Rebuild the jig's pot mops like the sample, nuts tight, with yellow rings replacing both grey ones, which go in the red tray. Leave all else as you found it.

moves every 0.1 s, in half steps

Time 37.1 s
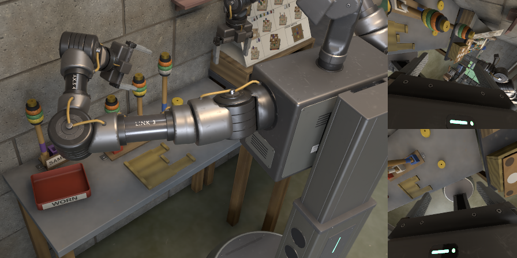C543 R543703565500600500588500548110e600599559 L473692527565557551540418541110e440672432

L565488513532568532500e489466570
L557484510530566533500e494454570
L553484505530566533500e498450569
L545484502528564534500e502440565
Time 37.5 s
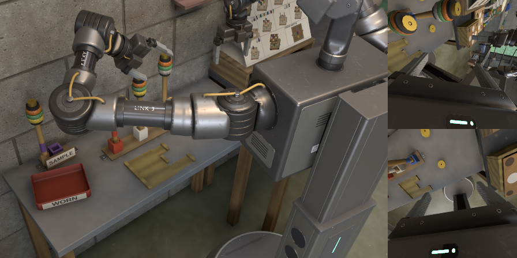C543 R543703565500600500588500548110e600599559 L484689529570564532567426499110e439663446

L538482496525562533500e505434557
L529480492523560532500e511428554
L521480488521558528500e515424544
L514478487518556527500e519418533
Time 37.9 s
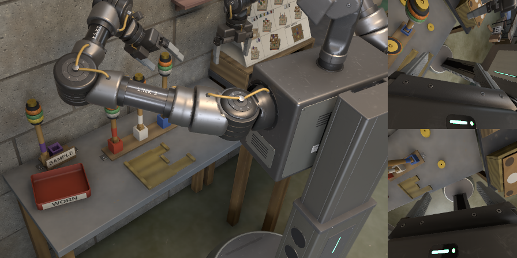C543 R543703565500600500588500548110e600599559 L491686528565575514572445458110e440650456

L507478486517552528500e524416531
L500478485515548528500e527418527
L493482488512544527500e531420521
L482486493510540528500e535420515
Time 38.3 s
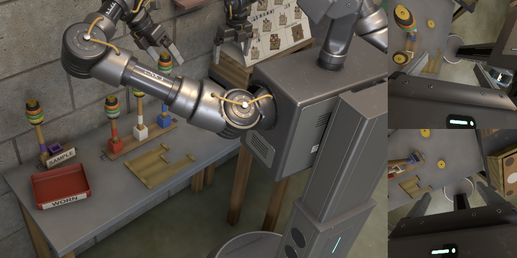C543 R543703565500600500588500548110e600599559 L491682525553585502561464429110e446633461

L472490497508534529500e538422512
L465494500508528529500e536428508
L460498503507524530500e536436506
L456500504506518528500e535444504
